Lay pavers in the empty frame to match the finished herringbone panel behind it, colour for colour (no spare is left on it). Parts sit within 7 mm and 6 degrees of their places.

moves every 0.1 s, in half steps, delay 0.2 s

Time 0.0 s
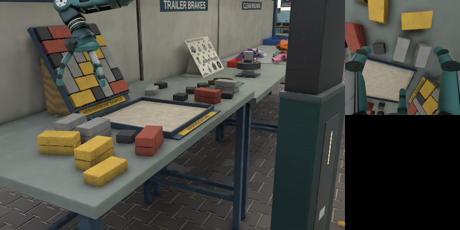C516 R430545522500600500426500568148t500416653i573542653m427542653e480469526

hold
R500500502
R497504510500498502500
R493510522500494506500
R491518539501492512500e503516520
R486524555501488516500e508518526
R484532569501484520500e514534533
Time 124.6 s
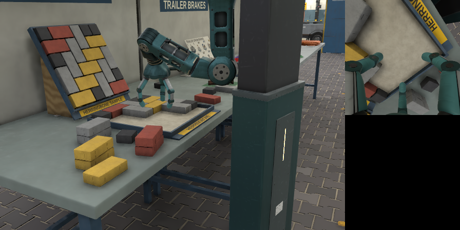C516 R489574556500600500469500405098t500442652i550529652m450529652e543540520

B494500477
B496500494
R496502500 B489500513
B475500532
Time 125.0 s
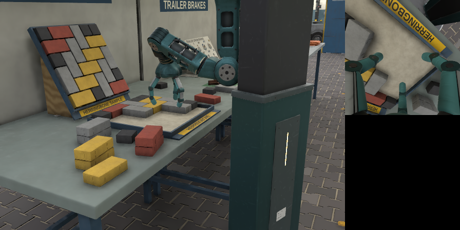C516 R497574559500600500460500408098t500442652i550529652m450529652e546540519

B460499550
R507494489502498502500 B450497562
R507494489 B447497567
R504498496 B450497561
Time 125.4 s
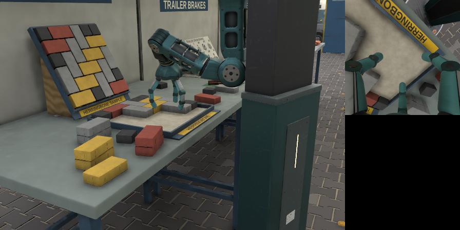C516 R498575546501600500469500405098t500442652i550529652m450529652e554540507

B459498549
B472499531
B488500513
R495504510
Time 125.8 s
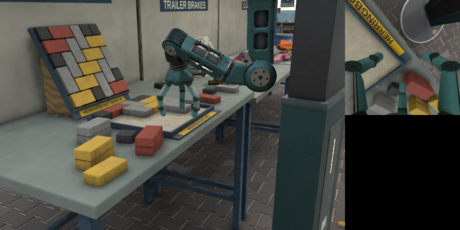C516 R507574520500600501486501401098t500442652i550529652m450529652e565540495

hold
hold
hold
hold
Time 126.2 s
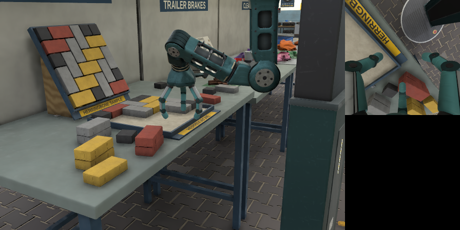C516 R507574520500600500487500401098t500442652i550529652m450529652e566540494

R500500502
hold
hold
hold
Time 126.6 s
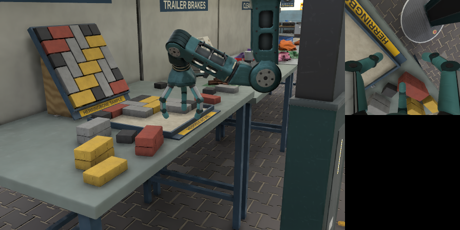C516 R507574520500600500487500401098t500442652i550529652m450529652e566540494

R498498496
R477498485500494500500
R450498473500486500500
R423500459500482500500
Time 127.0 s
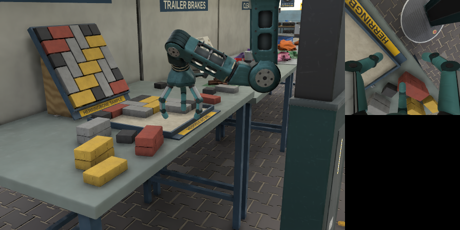C516 R507574519500600500487500401098t500442652i550529652m450529652e565540495

R408504448500482500500
R404504442500482500500
R406502440498484500500
R406498440498488500500
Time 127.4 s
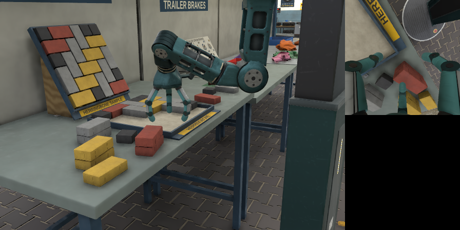C516 R491574511500600501499501400098t500442652i550529652m450529652e550540495

R406494440498490502500
R408490440498492502500
R408488440498492502500
R408490440500494500500
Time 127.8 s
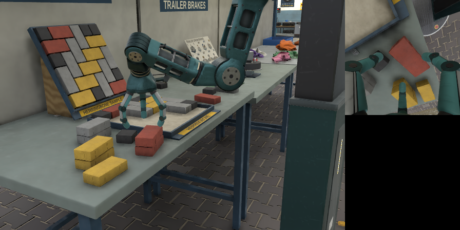C516 R471574498500600500508500400098t500442652i550529652m450529652e532536490

R408496440500496500500
R408504440
R412512442498498502500
R431520454
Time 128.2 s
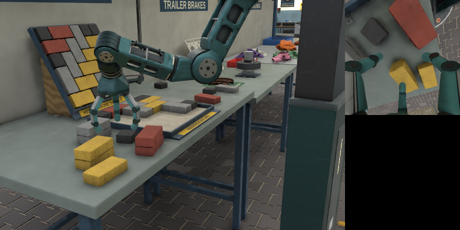C516 R452573486501600501512500401098t500442652i550529652m450529652e515527483

R454526469
R479518485
hold
R502500502
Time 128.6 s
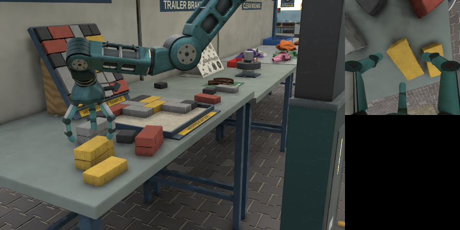C516 R439577477500600500513500401098t500442652i550529652m450529652e505519479

hold
hold
hold
R500522498t500505500i495497500m505497500
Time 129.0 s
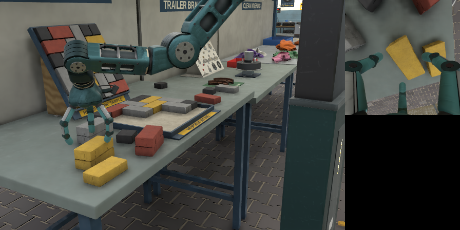C516 R439577477500600500513500401098t500442652i550529652m450529652e505519479

R502540496500498500500t500511500i490494500m510494500
R502534496t500512500i489494500m511494500
R500514498t500512500i489494500m511494500
Rt500511500i501500500m500500501
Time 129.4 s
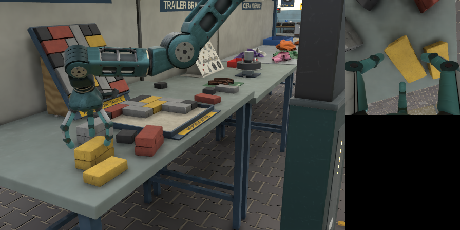C516 R440582477500600500513500401084t500449652i544525652m456525652e505519478

Rt500504499i494496499m506497499
Rt500513497i479488495m520489495
Rt500522493i465480488m533481488
Rt500525492i461478485m534481487
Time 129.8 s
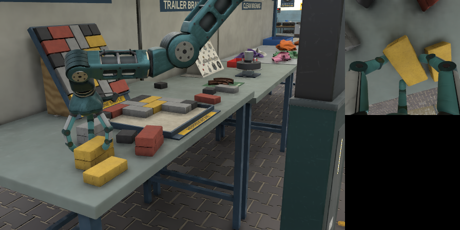C516 R439583477500600500513500401077t500456652i543525652m460523652e505519478

Rt500524493i462478487m529483488
Ri461478486
R502498500t500517494
R500492500m524486489
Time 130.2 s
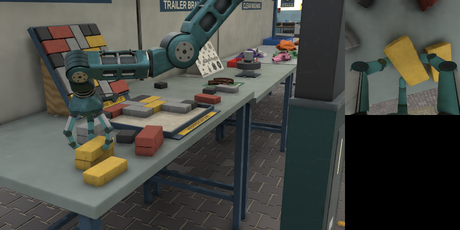C516 R439583476500600500513500401065t500465650i545526652m469518651e505519478

R500486500m524487489
R498480500
R502478504
R511468521
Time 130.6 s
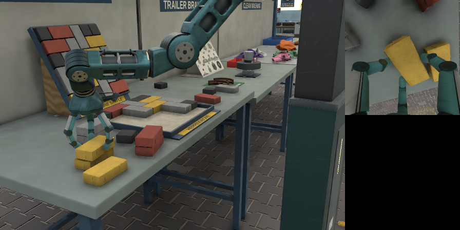C516 R439582476500600500514500401064t500466650i545526653m470517651e505519478

R523466545500502500500t500515495m524488489
R535474572
R544486591500504498500
R549492599500504498500
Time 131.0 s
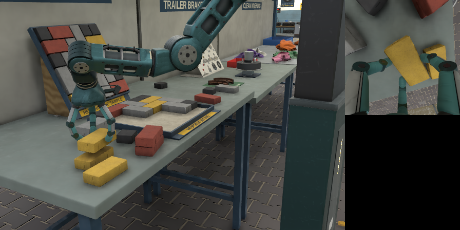C516 R442576482500600500513500401064t500466650i545526653m470517650e510524483

R549494599500504500500
R549496599500504500500
R549498599502504500500
R548498597502504500500
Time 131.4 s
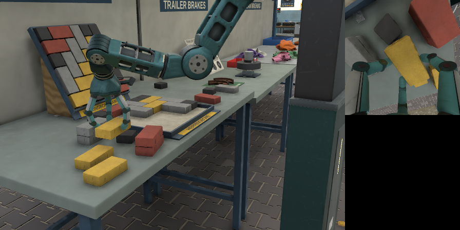C516 R452575502500600499510500401064t500466650i545526653m470517650e520531492

R548496597
R549496599500504498500
R549496599
R549498599500504500500
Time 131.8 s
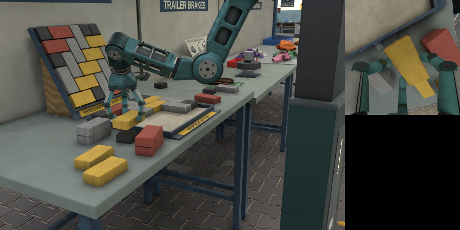C516 R462575523500600500508500400064t500466650i545526653m470517650e528534499

R549496599502504500500
R548496597502504500500
R548496597502504500500
R549496599500504500500
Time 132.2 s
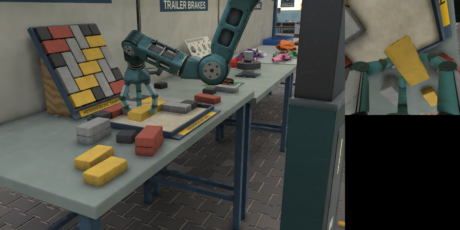C516 R472575543500600500505500400064t500466650i545526653m470517650e533536505

R549498599500504500500
R549500599500504500500
R546504593502504500500
R537512574
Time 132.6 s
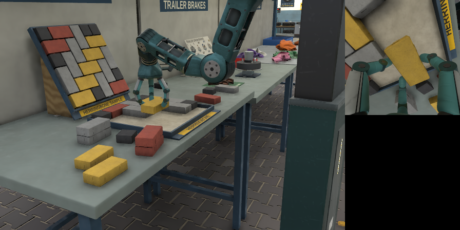C516 R482575563499600499502499400064t500466650i545526653m470517650e536535512

R525520548502502498500
R512514523
hold
hold
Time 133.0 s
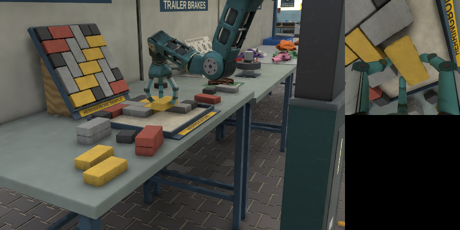C516 R489578577500600500501500400064t500466650i545526653m470517650e536534516

hold
hold
R498516500496500498500
R498534500494500494500
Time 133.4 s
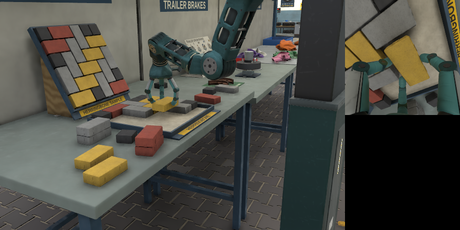C516 R489579577500600500501500400064t500466650i545526653m470517650e536534516

R498540500
R500532502
R502520502
R504512504
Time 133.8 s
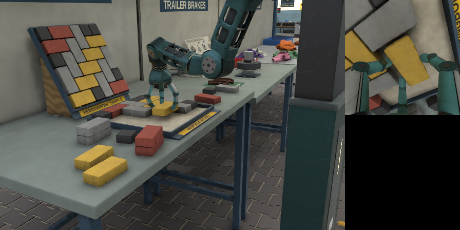C516 R488585578503600497501497400064t500466650i545526653m470517650e535534517

hold
hold
hold
hold
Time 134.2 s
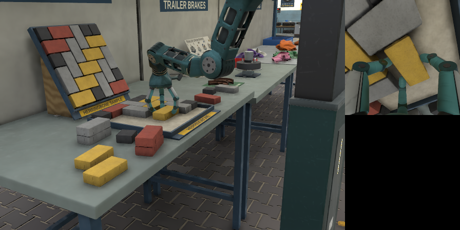C516 R489588578502600498501498400064t500466650i545526653m470517650e536534517

R500502500
Rt500507498i470482492m514492495
R500500500500500502500t500490502i489494499m495503501
R500498500502500504500t500478502i503502500m482511502
R502492498509500515500t500477502i505503500m479512502
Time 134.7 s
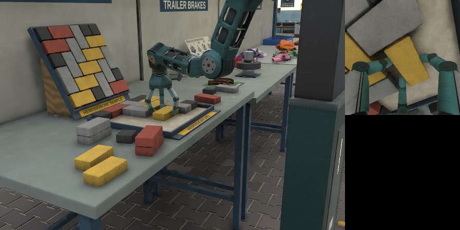C516 R489588578502600498501498400064t500465650i545526653m470517650e536534517

R504486496514500525500t500480500m479512500
R504482496516500531500t500494500m491505500
R500482500516500529500m499501500
R492490503511500517500t500503500
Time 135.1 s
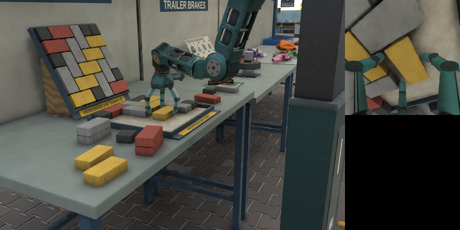C516 R489586578490599505500505400100t500440652i550529653m449529652e543537511

R485496509i499500500
R477500512
R477502514
R479502511500500502500i496498500
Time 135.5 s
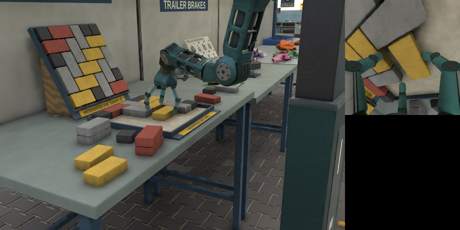C516 R487584579480597511500511401101t500442652i553531652m450529653e544538510

R485500509i495497500
R488500505i494497500
R492500505i493496500
Ri493496500
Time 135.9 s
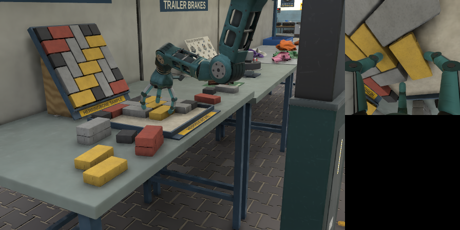C516 R483584581479597511499511401101t500442652i553531652m450529653e542537512

hold
R498500500i494497500
hold
hold
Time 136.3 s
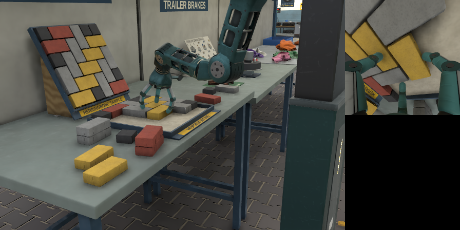C516 R482584582479597511499511401098t500442652i549528652m450529653e542537512

hold
R504494498
R508488495i498499501
R506480498
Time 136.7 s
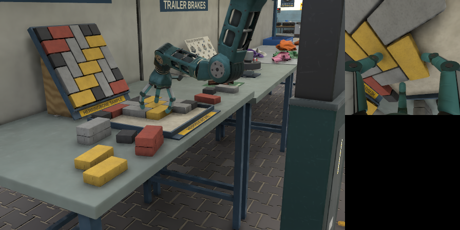C516 R482584581479597511500511401097t500442652i548528652m450529653e542537512

R502474494i501501500
R498466476500496498500i503502500
R497466448498494494500
R495474418497492492500
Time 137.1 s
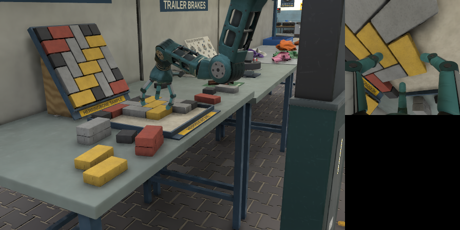C516 R483579579479597511500511401097t500442652i547527653m450529653e542537511

R491486394497490490500
R490494382497490490500
R490496382497488490500
R492496384495488490500
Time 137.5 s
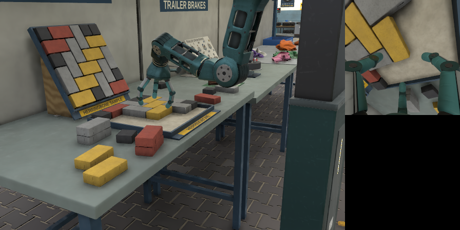C516 R482575560485598509507510401098t500442652i549528653m450529653e546539504

R490496384495488490500
R490496384495488490500
R490496384495488490500
R490494382493490490500
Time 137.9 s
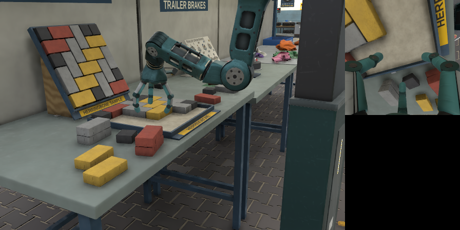C516 R480574536491599506516508402098t500442652i549529653m450529653e549539498

R488494383493490492500
R488498385493488492500
R491506388495488490500
R492518410495490492500
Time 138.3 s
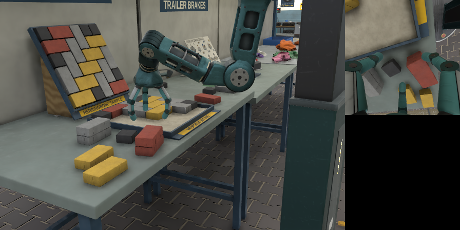C516 R478573512496600503524504403098t500442652i549529653m450529653e547539495

R494524438496494494500
R496518470
hold
hold
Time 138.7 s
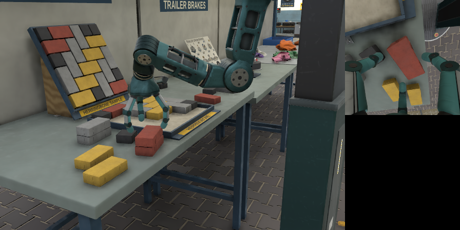C516 R477577498500600501529501404098t500443652i549529653m450529653e544539492

R500500502
R500504500t500503501i498499500m502499500
R500522500t500509501i493496500m507496500
R502540502t500512500i490494500m510494500
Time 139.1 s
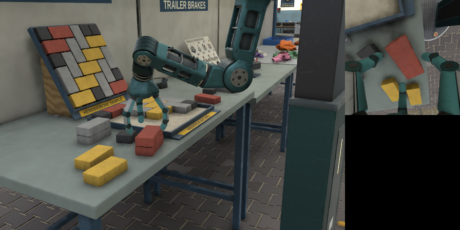C516 R477577498500600500529500404098t500443652i549528653m450529653e544539492

R502534502t500511500i490494500m510494500
Rt500511500i490494500m510494500
Rt500499500i501500500m510494500
Rt500509498i487492497m512493497
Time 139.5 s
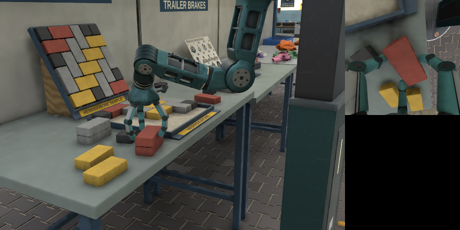C516 R477583498500600500529500404078t500454653i542524653m459524653e546539493

Rt500520494i472484491m524486492
Rt500529490i462478485m534481485
Rt500526492
Rt500522493m528484488
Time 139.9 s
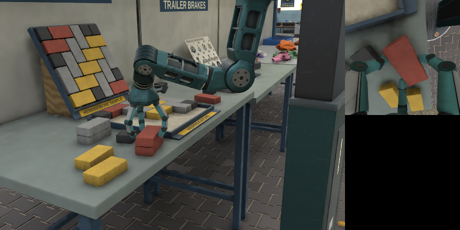C516 R477583498500600500529500404068t500461651i543525652m467519651e546539493

Rt500517494m524486489
R500498500
R500492500
R500484500
R500478502
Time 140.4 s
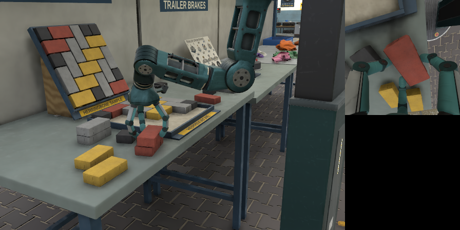C516 R478583498500600500529500404063t500466650i545526652m471517650e546539493

R502478504
R509474521500502502500
R521468545500504502500
R537470574500506502500
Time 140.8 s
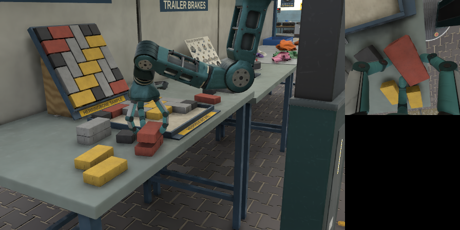C516 R478579500500600500528500404063t500466650i545526652m471517650e546539493

R546480591502508504500
R553490601502508504500
R553494603502508504500
R551496601502510502500
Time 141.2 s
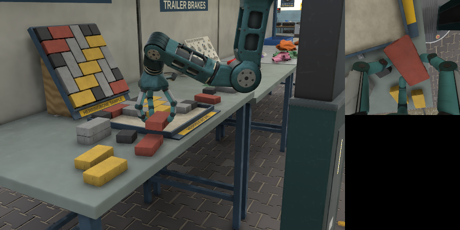C516 R487575517497600501524501403063t500466650i545526652m471517650e554540495

R551496601504510502500
R549494601504510504500
R551494601504508504500
R551494601504508504500
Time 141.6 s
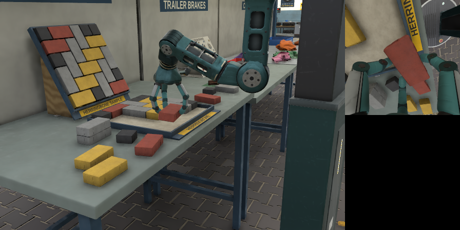C516 R497574538495600502517503401063t500466650i545526652m471517650e560540495

R551494603502510504500
R549494603502510504500
R549494603502510504500
R549496601502508504500
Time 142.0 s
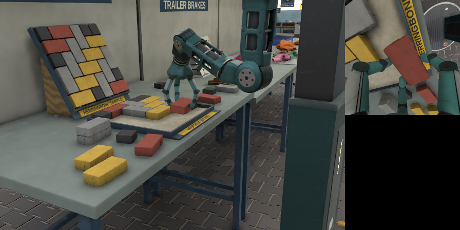C516 R507573559492600504510504401063t500466650i545526652m471517650e558540496

R549494603504508504500
R551496603504510504500
R548502597502510504500
R539512576
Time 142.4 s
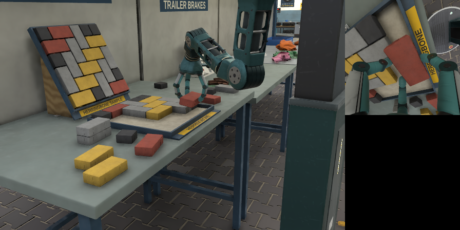C516 R517573580489599506504506400063t500466650i545526652m471517650e554540504

R525518552502504500500
R512514523
R502504506502502500500
hold
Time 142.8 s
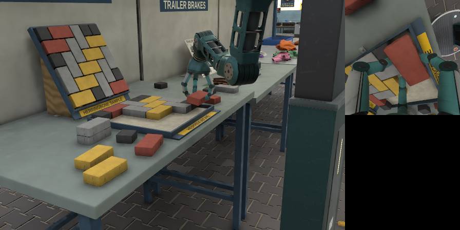C516 R523577592488599506500507400063t500466650i545526652m471517650e553539511

R500496498
hold
hold
R500514498
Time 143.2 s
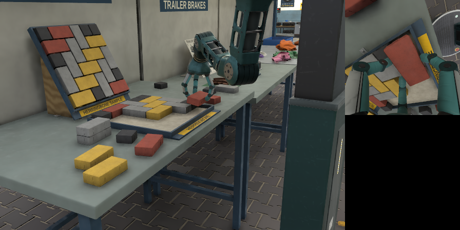C516 R523577592488599507500507400063t500466650i545526652m471517650e553539510

R500530496
R502536496
R502528500
R502520502
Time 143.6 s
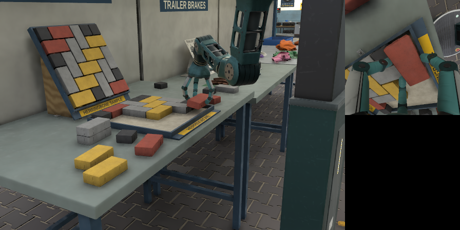C516 R523582591488599507500507400063t500466650i545526652m471517650e554539509

R504514504
hold
R502500502
hold
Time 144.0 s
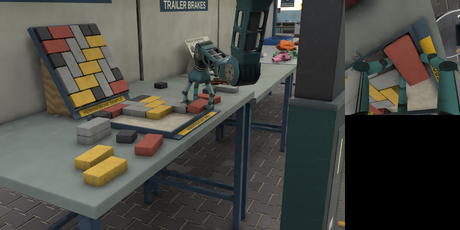C516 R524585592487599507500507400063t500466650i545526652m471517650e554539509

hold
R500502500t500513496i463479488m519489492
R500504500t500499500i479488496m504498499
Rt500482503i497498500m486508503
Rt500477503i504502500m479512503
Rt500475502i504503500m477513502
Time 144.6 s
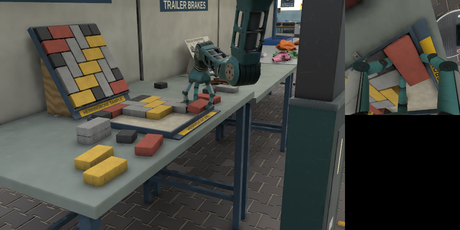C516 R524585592487599507500507400064t500465650i546526653m471517650e554539509

Rt500482500m478513501
Rt500495500m481511500
R498506498t500502500i501500500m486508499
R498502498
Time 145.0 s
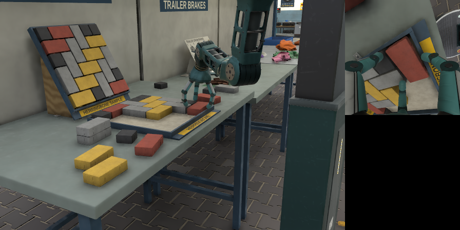C516 R524585593487599507500507400101t500438653i549529653m450529652e554539509

R500492498t500504500m503498500
R500480498m508495501
R498470496500498500500m509495501
R481464487500492500500
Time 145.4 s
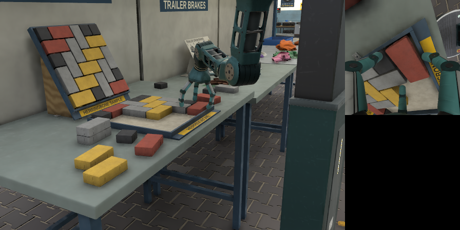C516 R524585592488599507500507400105t500442653i550529653m442533652e554539509

R462466470500486498500m503498500
R437474450500480496500
R420486437502474494500
R413494432502470494500
